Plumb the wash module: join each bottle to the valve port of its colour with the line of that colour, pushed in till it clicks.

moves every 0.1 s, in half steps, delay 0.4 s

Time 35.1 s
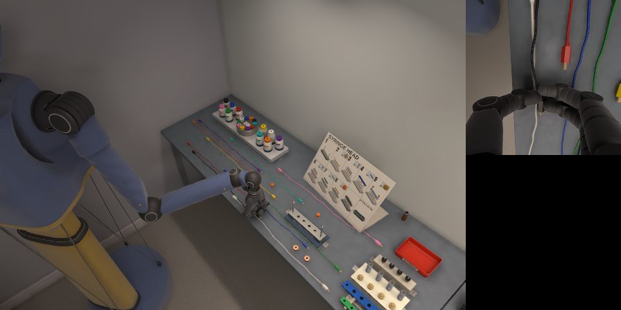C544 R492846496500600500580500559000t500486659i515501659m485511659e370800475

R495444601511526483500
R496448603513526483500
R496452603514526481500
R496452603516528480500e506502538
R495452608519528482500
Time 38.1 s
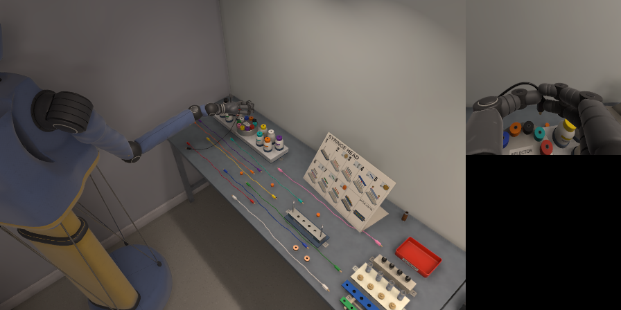C544 R497800657593517532534489407000t500486660i515500659m485511660e329788564

R498514498
hold
hold
hold
hold
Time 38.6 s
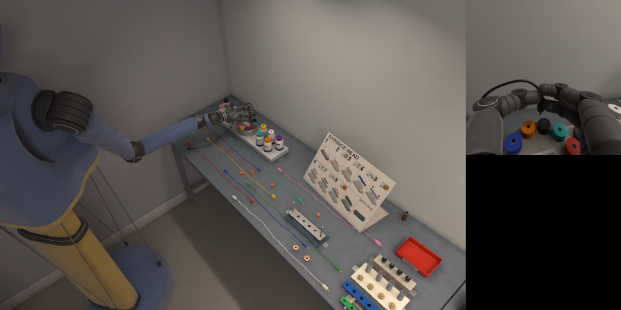C544 R498810659594512533534494406000t500486660i515500659m485511660e331789562

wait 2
R499498494502500500500
R500500492504500499500
R500504490506500499500
R500504490
R500504492504500499500
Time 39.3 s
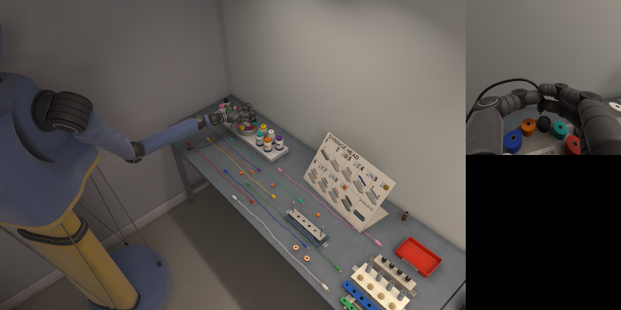C544 R498811658594512533534494406000t500486660i515500659m485511660e331789562

R500502492504500499500
R498502492504500499500
R499502494
R499504496
R498506498
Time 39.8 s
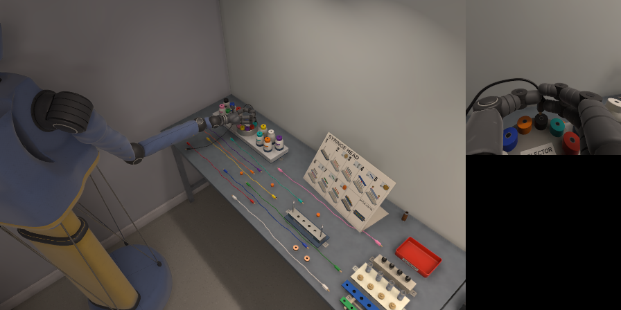C544 R499813656594510533534498406000t500486660i515500659m485511660e331790561

R498508498
R498508498
R498508498
R496512499
R498514498
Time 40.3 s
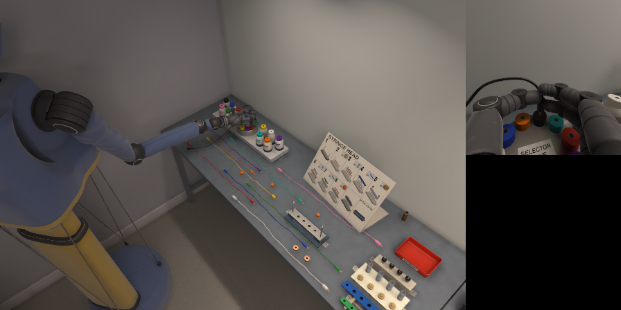C544 R499815656594510533534498406000t500486660i515500659m485511660e332790560

R498516498
R498518498
R498520498
R496520499
hold
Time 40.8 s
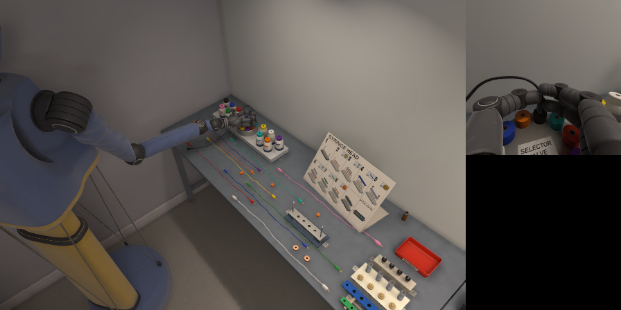C544 R499817656594509533534499406000t500486660i515500659m485511660e333790560

R498512498500500500500
hold
hold
R498504500t500518487i500492493m500486493
R496498501t500509494i500503498m500494497e506500499
R496496501t500495499i500517501m500507500e508500498
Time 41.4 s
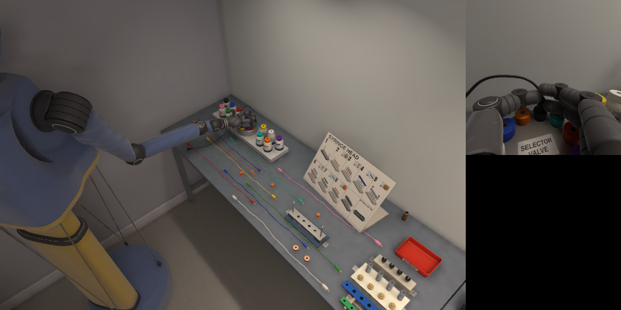C544 R499818656594509533533499406000t500486660i515500659m485511660e333790560

Rt500494499i500518501m500508500e506498501
Rt500493499i500515501m500508501
Ri500506501m500504501
Rt500499500i500501501m500501501
Rt500501500
Ri500499500m500499500
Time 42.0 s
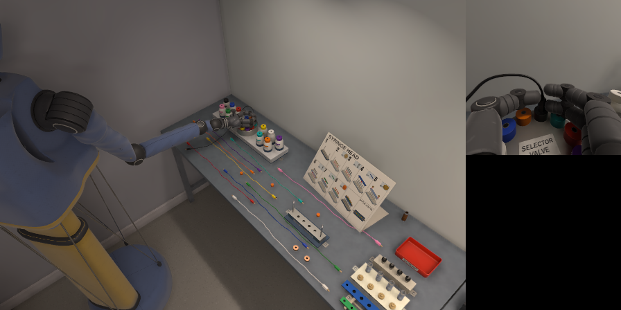C544 R499818656594510533533498406012t500481659i515516659m485517659e333790559

hold
hold
R499478506498500498500t500499501i500501500m500501500
R496460511489500496500
R484450510468496495500t500499500
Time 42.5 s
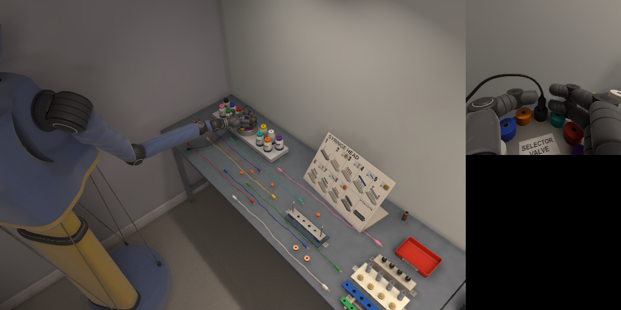C544 R499818656594510533534499406016t500480658i515519660m485519660e333790559

R470450504447490493500i500501500
R462460496435486494500
R458474487431484494500
R457484483429480495500
R455490481429476495500
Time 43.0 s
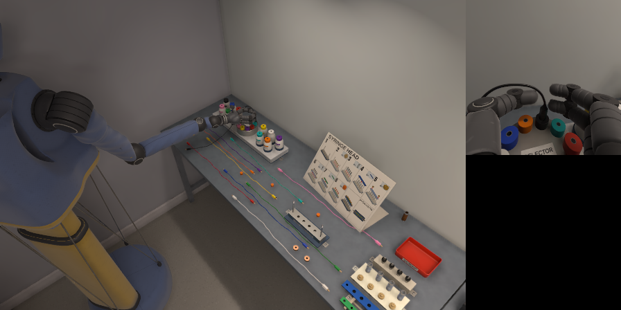C544 R497811658593513534536482408018t500479659i515519660m485520660e331791558

R455494481431474494500
R455496479433472492500
R456498477433468492500e536520447
R456500477433466494500e542518448
R456500477435466494500e545514451
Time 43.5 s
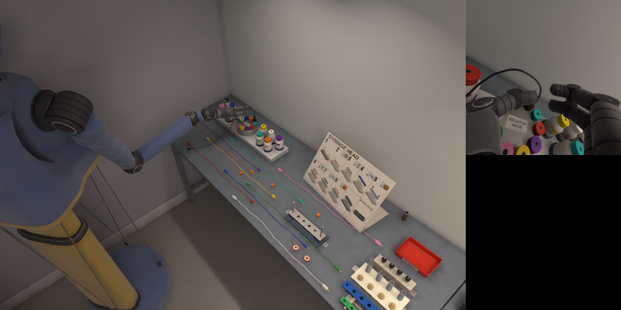C544 R485806655588531537547430446018t500479659i515520660m485520660e332797545

R454502477437462493500
R454504477439460493500
R457502479441458492500
R456504477441454494500
R456504477441452494500
